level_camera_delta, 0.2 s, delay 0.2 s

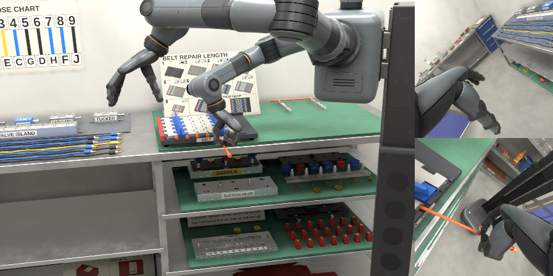R 39 555 1605, -27 96 -2, 96 27 -4, 0, tips 17 36 107, 24 52 109, 6 44 70, -13 41 62. L -195 296 1262, 0 100 0, 100 0 4, 96, tips 17 13 122, 29 -106 123, 6 -107 125, -18 -107 121. Base. Camera 598, -1 31 95, 100 3 0

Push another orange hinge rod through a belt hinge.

R497500518500500500500t500502499i500497498m500500499r500500500 L500500500 B500500500
